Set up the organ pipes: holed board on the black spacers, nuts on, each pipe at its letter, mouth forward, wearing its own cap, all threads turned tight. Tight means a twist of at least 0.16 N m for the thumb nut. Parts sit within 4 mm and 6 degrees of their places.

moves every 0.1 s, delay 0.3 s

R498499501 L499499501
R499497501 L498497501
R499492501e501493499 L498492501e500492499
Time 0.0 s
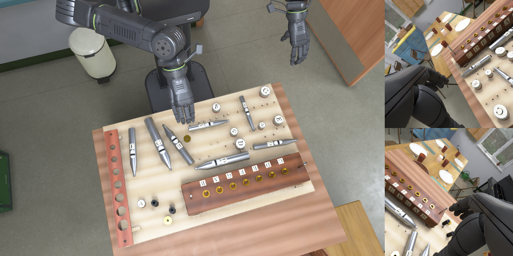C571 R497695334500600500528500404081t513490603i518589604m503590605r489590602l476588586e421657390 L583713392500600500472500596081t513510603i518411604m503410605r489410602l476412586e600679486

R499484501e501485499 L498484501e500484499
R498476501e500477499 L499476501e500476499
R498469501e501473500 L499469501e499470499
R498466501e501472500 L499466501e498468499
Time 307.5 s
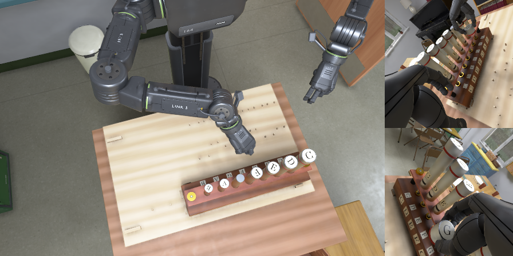C571 R540717308500600500573500431023t512519604i521556605m505555605r491536547l482535542e448665337 L595707352500600499535501594048t513491604i520431605m506431605r491466555l482468550e635671441

R493493461
R495503477
R497505489499501500500
hold
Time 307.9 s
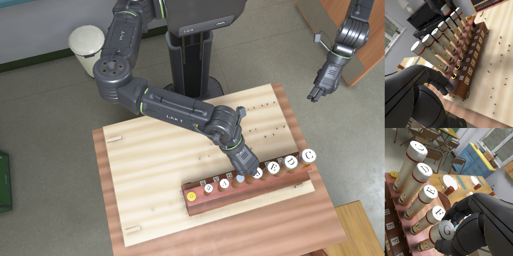C571 R538704290500600501573500431023t512520604i521556605m505555605r491536547l482535542e452663337 L600713354500600500537500593048t513491604i520431605m506431605r491466555l482468550e636675445

Rt503522493i498488496
L498499501
hold
hold
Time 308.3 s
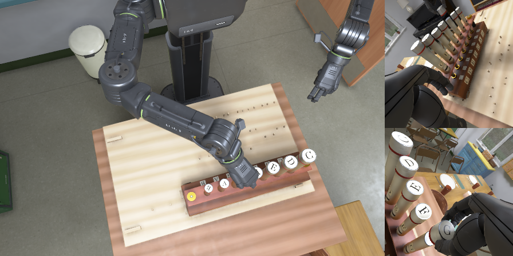C571 R537705283500600500572500431023t512520604i521556605m505555605r491536547l482535542e454665337 L600713355500600500537500593048t513491604i520431605m506431605r491466555l482468550e636675446

hold
L498499500
hold
L498499500
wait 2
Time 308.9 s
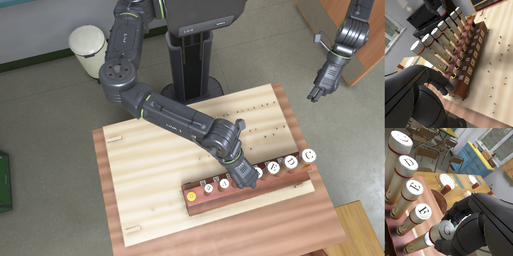C571 R537705283500600500572500431023t513520604i520556605m505555605r491536547l482535542e454665337 L600713355500600500537500593048t513491604i520431605m506431605r491466555l482468550e636675446

R498506501t504531488i497483494m500486494
R498513501499500500500t504534486i497482493m500485493
R498516501t504535485i497480493m499483493
R498515501
R498513501
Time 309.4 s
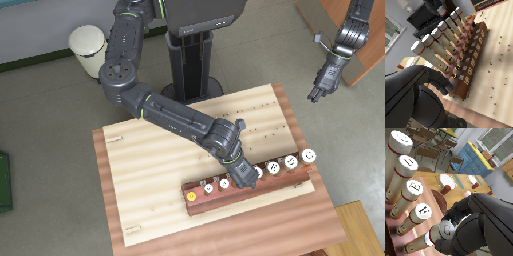C571 R537706283500600500572500431023t513520604i520556605m505554605r491536547l482535542e454665337 L600713354500600500537500593048t513491604i520431605m506431605r491466555l482468550e636674445

R498512501
R498511501
R498511501
R498512501e502505499
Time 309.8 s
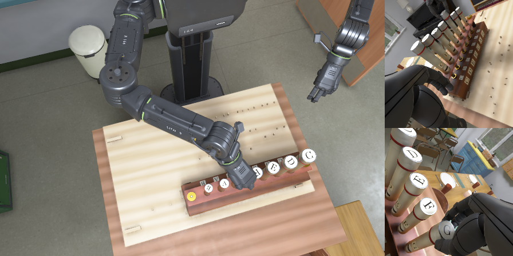C571 R537711283500600499572499431022t513520604i519556605m503553605r491536547l482535542e454667336 L600713354500600500537500593048t513491604i520431605m506431605r491466555l482468550e636674445

R498514500e503504499
R498515500
R499516499501500500500
R499515499
